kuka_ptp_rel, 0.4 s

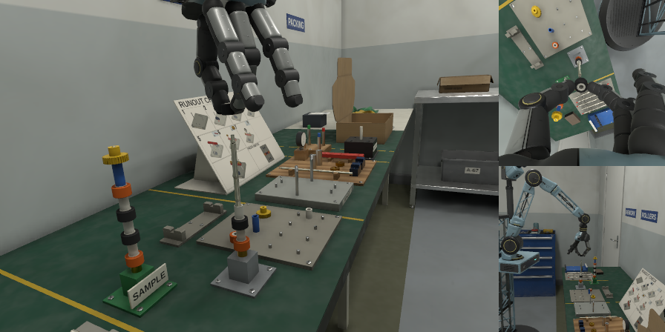R joints -13 14 11 118 -1 51 -147, 540 201 1051, -5 1 -100, -99 16 5, 21, tips 0 -25 176, 30 97 176, 0 20 177, -30 103 174. Torso joints 491. Camera 184 495 1079, 72 -64 -27, -68 -73 -7

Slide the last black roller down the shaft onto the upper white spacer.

PTP_REL {A1 0.26, A2 2.46, A3 0.17, A4 1.68, A5 -0.28, A6 -4.37, A7 0.03}
GRIP(6.2)
